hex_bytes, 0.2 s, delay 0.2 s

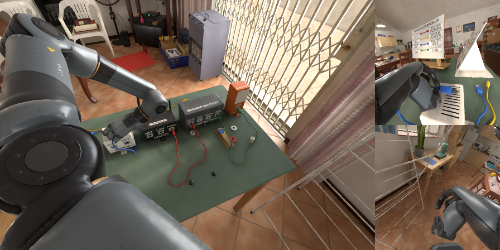R 429 333 68, 18 96 21, 52 9 -85, 7, tips 17 30 107, 25 63 109, 6 44 75, -13 40 67. L -295 521 387, -61 79 4, 50 35 79, 0, tips 16 -40 108, 25 -55 109, 6 -44 71, -13 -41 63. Base. Head 35 50. Camera 616, 0 77 64, 100 0 0

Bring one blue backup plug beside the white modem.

800800800800800800EBC800800800800800800800800800800800800800800800800800800F148008008007F97F67FD800800800800800800800800800800800
